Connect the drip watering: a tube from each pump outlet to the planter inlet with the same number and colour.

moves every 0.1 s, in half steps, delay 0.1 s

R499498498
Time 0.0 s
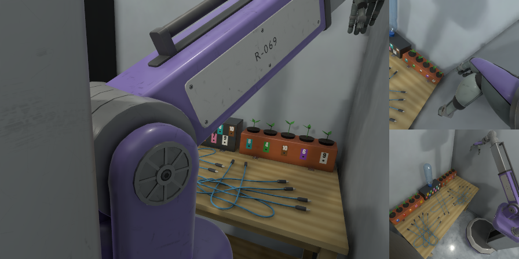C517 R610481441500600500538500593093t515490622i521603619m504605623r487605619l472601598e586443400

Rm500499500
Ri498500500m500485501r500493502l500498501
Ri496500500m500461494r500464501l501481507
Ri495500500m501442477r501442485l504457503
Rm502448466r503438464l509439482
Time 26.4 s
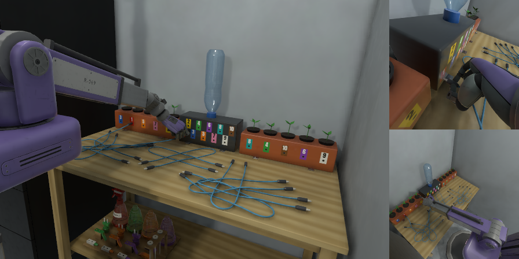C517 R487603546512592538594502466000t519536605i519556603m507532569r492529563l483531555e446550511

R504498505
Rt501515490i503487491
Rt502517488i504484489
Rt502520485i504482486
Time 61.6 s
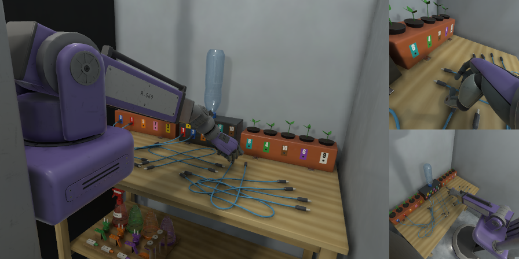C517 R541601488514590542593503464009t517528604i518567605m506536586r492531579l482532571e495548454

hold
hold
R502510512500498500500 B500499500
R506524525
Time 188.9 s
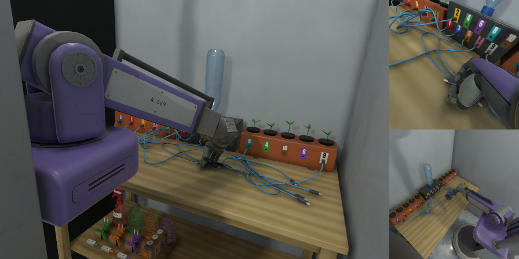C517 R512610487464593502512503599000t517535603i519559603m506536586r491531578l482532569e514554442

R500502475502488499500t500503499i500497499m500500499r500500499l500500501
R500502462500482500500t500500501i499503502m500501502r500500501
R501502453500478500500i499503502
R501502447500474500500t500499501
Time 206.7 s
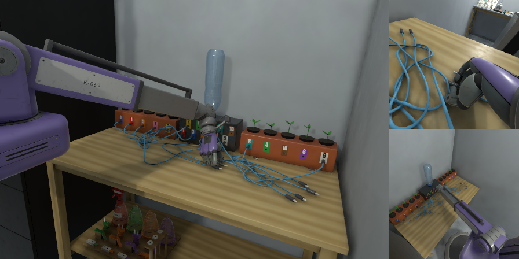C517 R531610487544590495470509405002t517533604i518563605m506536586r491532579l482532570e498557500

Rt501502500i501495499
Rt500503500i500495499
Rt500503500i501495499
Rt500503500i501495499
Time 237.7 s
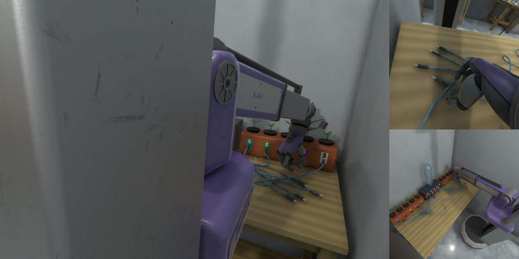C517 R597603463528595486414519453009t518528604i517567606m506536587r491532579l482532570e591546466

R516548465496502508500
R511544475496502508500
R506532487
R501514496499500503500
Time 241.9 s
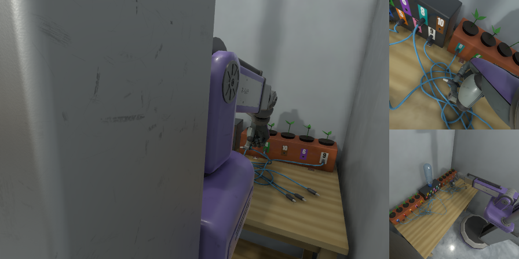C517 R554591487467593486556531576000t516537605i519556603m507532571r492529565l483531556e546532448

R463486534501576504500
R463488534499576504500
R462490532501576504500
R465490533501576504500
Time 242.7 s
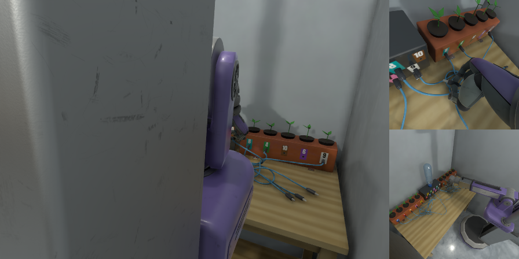C517 R539588503468591525593535491000t515537605i519556603m507532571r492529565l483531556e523529465

R479512551503564501500
R491516549501544502500
R501514535501524502500
R503508516
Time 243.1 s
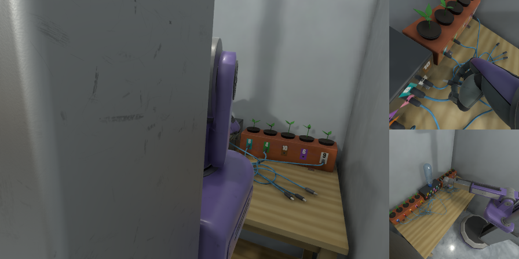C517 R537591513477591535585536462000t515537605i519556603m507532571r492529565l483531556e518532478

hold
hold
hold
hold
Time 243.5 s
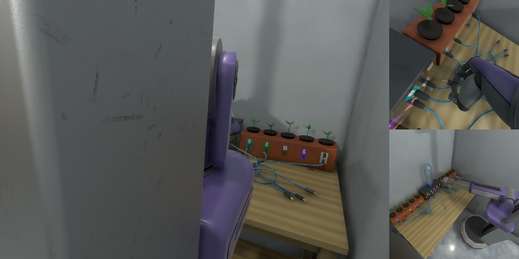C517 R537592513477591535585536461000t515537605i519556603m507532571r492529565l483531556e519533479

hold
hold
hold
hold
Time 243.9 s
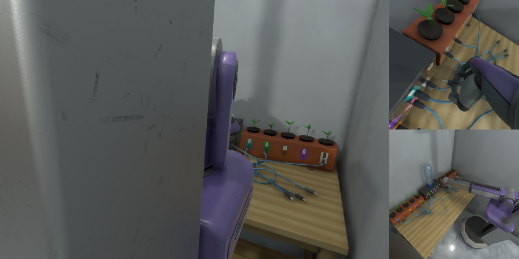C517 R537592513477591535585536461000t515537605i519556603m507532571r492529565l483531556e519532479

R504496507500512500500t508527477i506477479m500501499
R510494516500524500500
R513494521500530500500
R513496519500528500500
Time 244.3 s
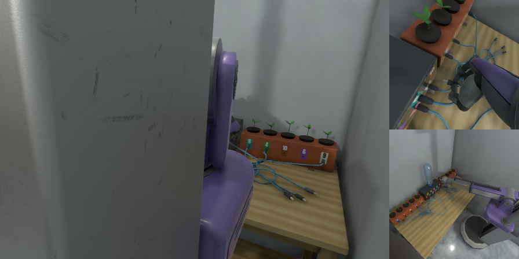C517 R539591516482591538579536451000t516537605i519556603m507533570r492529565l483531556e519532483

R513496521500520500500
R512498523
R510498518
R506498513
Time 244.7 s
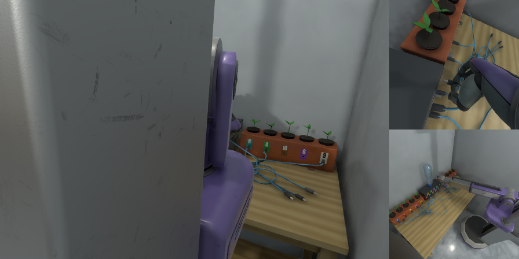C517 R541591520485591539575536444000t516537605i519556603m507533570r492529565l483531556e521532489

R506496511
R506498511
R504498507
hold
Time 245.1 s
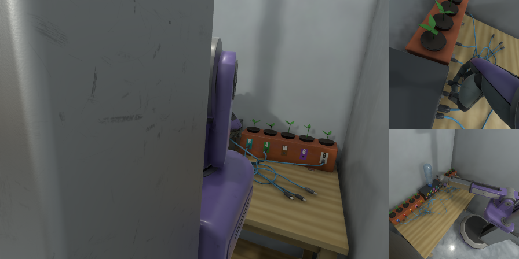C517 R542591522485591539575536444000t515537605i519556603m507533570r492529565l483531556e521532491

hold
R503498503
R504498505
R505498509
R506498511
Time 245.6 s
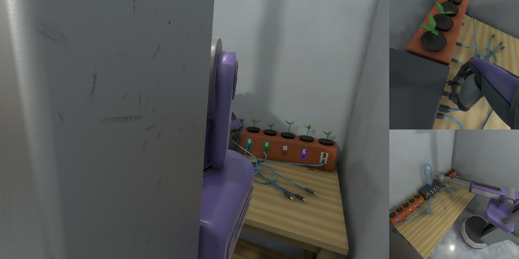C517 R542591522485591539575536444000t514537605i519556603m507533570r492529565l483531556e522532491

R506498513
R505498515
R505500515
Rt508526478
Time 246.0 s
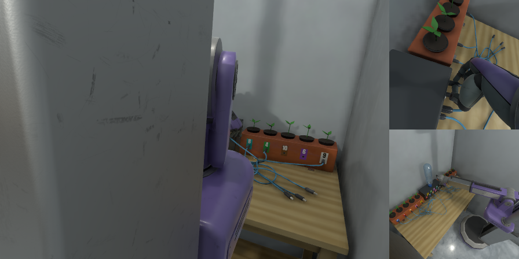C517 R543591523485591539574536444000t513538605i519556603m507533570r492529565l483531556e522532493

hold
hold
hold
R500500506t505515491i503487491r500500499
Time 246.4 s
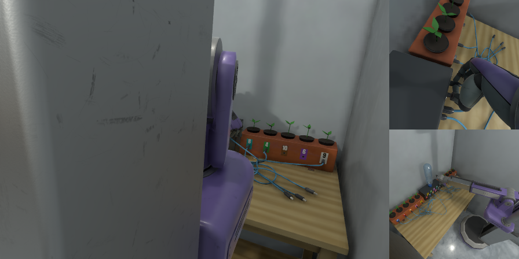C517 R543591524486591540574536444000t512538605i519557603m507533570r492529565l483531556e522532493

R499500503t501500500i500499500r500500501
R498500501t500499500i500501500r499500500
R497500499r500500499
R497500499t500499500i500500499r500500499
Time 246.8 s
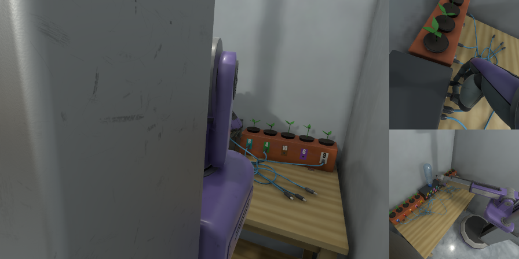C517 R543591524485591540574536444000t511537605i519559604m507533570r492528565l483531556e522532492

R497500497500498500500t500498500i500499500
R496500495503494497500t501494500i500503501m500500501r500500501
R496500493508490493500t504491499i499508501m500502505r500500504l500500502
R495502491516486490500t504494499i498510501m500501510r499502509l499500508
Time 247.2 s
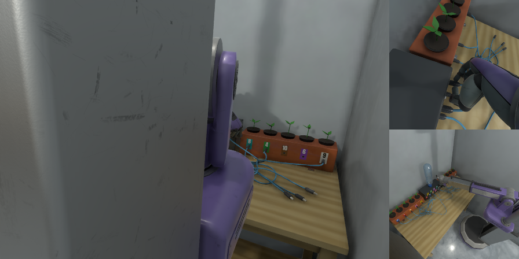C517 R542591523486590541577536448002t513531605i519563605m507533571r492528567l483531557e521533490

R496502489520482489500t504497499m500502509l500499509
R496502489518484490500i500502500m500502506r499502508l499501510
R497500491515488493500t502500500i500498500m500501506r500501503l500502507
Rm500501506r500501503
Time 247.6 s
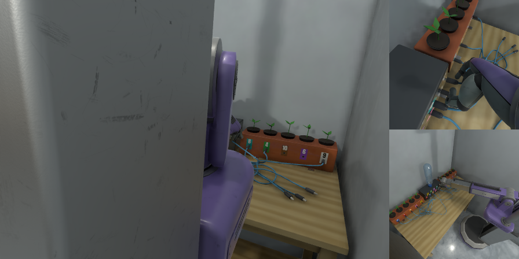C517 R541592522487586550584536460009t517528604i518569605m507535581r491531576l482531568e518535481

Rm499501506
Rm499501503l500500502
Rl500500502
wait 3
R503498497
hold
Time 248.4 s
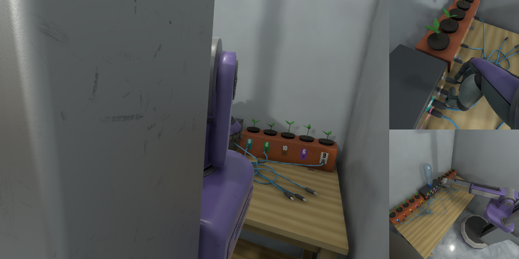C517 R541592522487585551585536461008t517528604i518567605m506536586r491531578l482532570e518535480

hold
hold
R501498496t500503500i500496499
Rt500505500i501495499
Ri501495499
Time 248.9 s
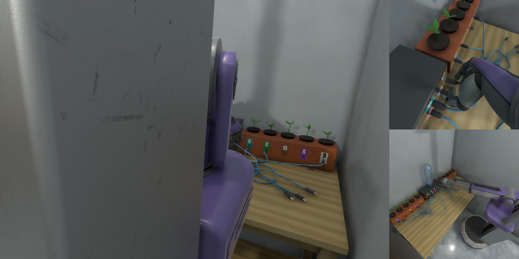C517 R541592522487585551585536461006t517530604i518566605m506536586r491531578l482532570e518535480

R502498499i501495499
Ri500495499
R499498498t500501500i500501500
R499498498t500502500i500501500
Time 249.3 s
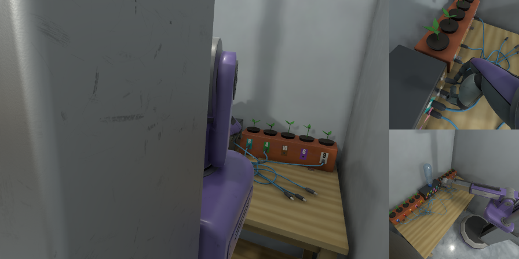C517 R541592522487585551585536461000t517534604i518562605m506536586r491531579l482532570e518535480

R500498500t500503500
R503498501t500504500
R503498501
R503498501t500503500
R501498504t501502498i501495498
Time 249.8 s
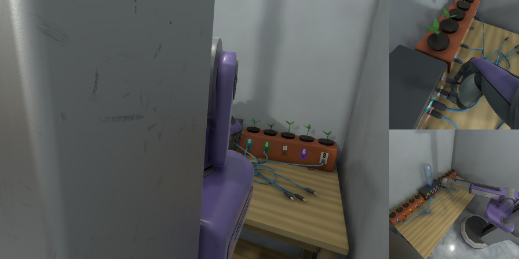C517 R542592522487585551585536461000t517537604i518563605m506536586r491532579l482532570e518535480

R503498508t502512491i503485491m501499497r500499496l501500498
R504498511t504520484i505477483m501498496l501499496
R507496515t504523482i505476480m500498496r500499496l502499496
R507496521t505523483i504477482m500498496r500499496l502499496
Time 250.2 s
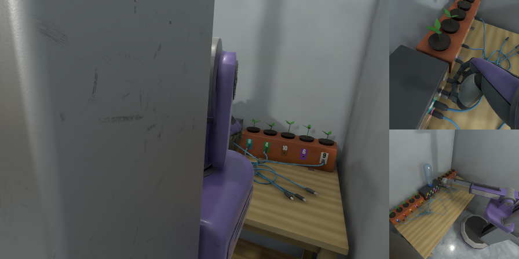C517 R542592523487585551585536461000t516539603i520560603m507535583r491531576l483531567e519536482

R508496523m500498496r500499496l502500496
R508498525m500499496r500499496l501499496
R508498523m500499496r500499496l501499496
Rm500499496r500499496l500499496
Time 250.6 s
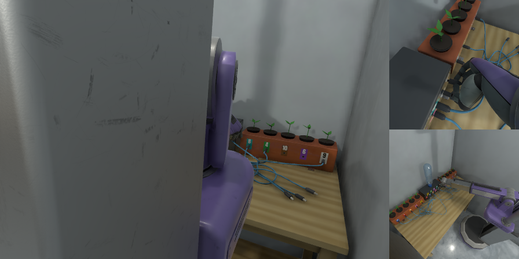C517 R543591524487585551584536460000t511540602i519559602m507533579r492530573l484530562e519535483

Rt510522483m500499496r500499496
Rm500499496r500499496
Rm500499496r500499496l500501499
R500500513
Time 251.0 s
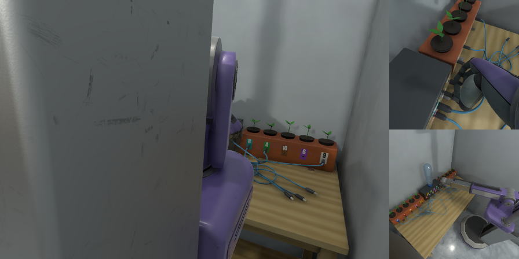C517 R543591525487585551584536460000t510540602i519559602m507532574r492529569l484530559e519535483

R495500504m500500497r500500496l500501499
R492502503
R493502504t510523482m500501498r500500496
R495500510
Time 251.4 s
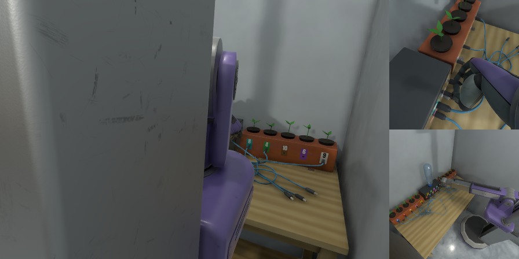C517 R542591524487585551584536461000t512540602i519559602m507532571r492529566l483531557e519535482

R496498514
R498498518
R500498523
R501498527
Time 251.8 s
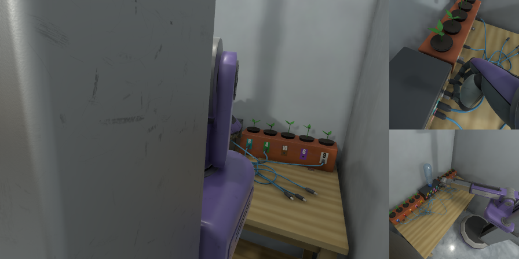C517 R542591524487585551584536460000t512540602i519560602m507532570r492529565l483531557e519535484

R501500529
hold
R501500523
hold
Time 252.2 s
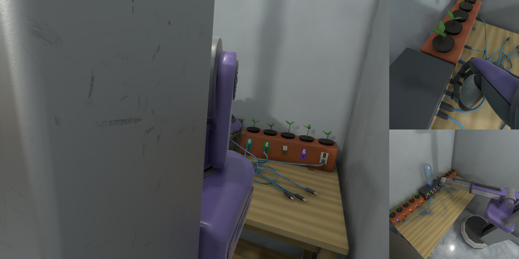C517 R542591526487585551584536460000t512540602i519560602m507532570r492529565l483531557e519535485

hold
R496500514t509520486i505479485m500500501r500500499l500500502
R493500504t507510495i502489494m500500503r500500503
R491500503t506495501i500502501m500502509r499502510l500500508
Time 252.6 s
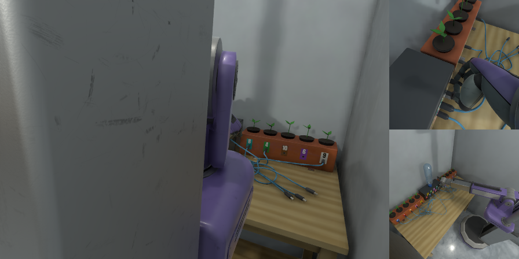C517 R542591526487585551584537460000t512540602i519560602m507532570r492529565l483531557e519535484

R493500504t505490501i499507502m499504515r499502509l499501512
R494500502t503488502i499506503r500502507
R494498496t501490502i499505502r500502505
R494482477497488499500t500496501m500501503r500502506
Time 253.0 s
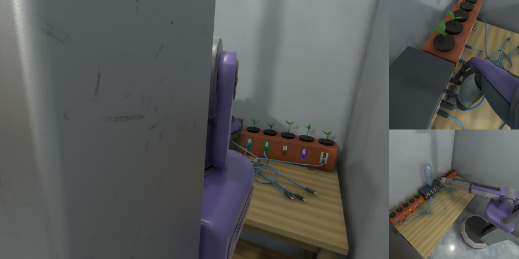C517 R541591526487585551585536461007t517530604i518568605m506536584r492531575l482531568e518535484

R495468453497476499500m500501502l500501502
R502466430497454499500i500499500
R510476418496436499500i500498500r500500499l500501502
R517492420494426500500r500499498
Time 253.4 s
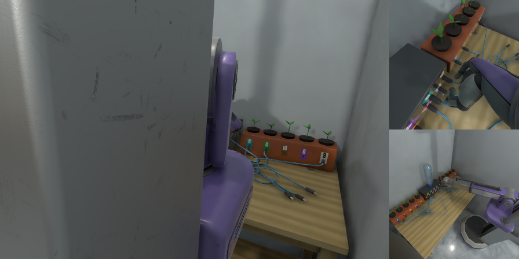C517 R540586516477586545592535480010t517528604i517569606m506536587r491532580l482532570e521530469

R520502423493424498500t500501500
R520508428494422496500
R520508430494422496500
R522510433494424496500r500500499
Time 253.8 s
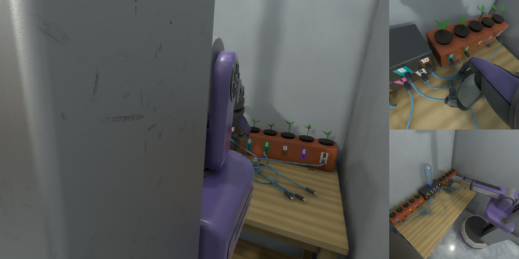C517 R543587500460588524590533527009t517528604i518568606m506537587r491532579l482533571e532530452

R522514433496422493500
R519516432496422493500
R519516432496422493500
R519516432497422492500
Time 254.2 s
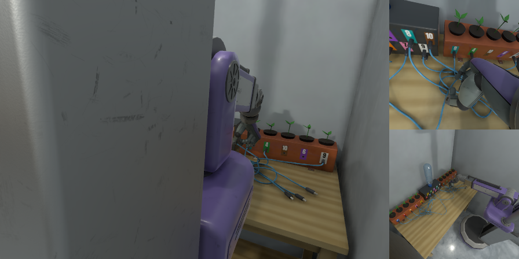C517 R547590486458591499566532568008t517529604i518568606m506537587r491532579l482533571e543532442

R520516434499422492500
R519516432499422490500
R519516430499422490500
R517514433499422492500
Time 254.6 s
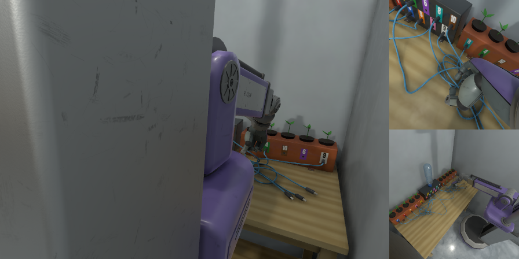C517 R551594473470593478524530592008t517529604i518568606m506537587r491532579l482533571e551534435

R518514435502422493500
R521512438503422495500
R522512440503422495500
R526510445503422497500
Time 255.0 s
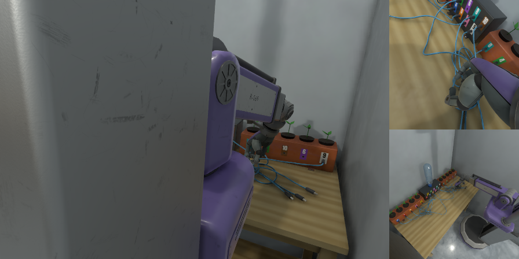C517 R556597459489594468475528593008t517529604i518568606m506537587r491532579l482533571e558536430

R529510448504422499500
R535508454500422500500
R539506459499422503500
R547502469495422504500
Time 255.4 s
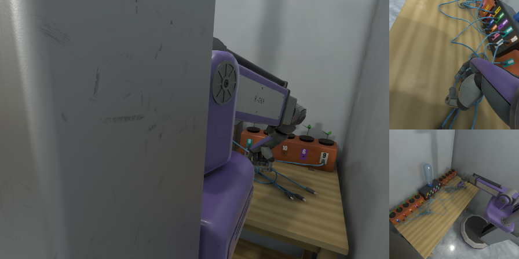C517 R562599450507595470431527567008t517529604i518568606m506537587r491532579l482533571e566538431

R552498478493422504500
R562496490489422506500
R566494496485424507500
R576494506482424504500
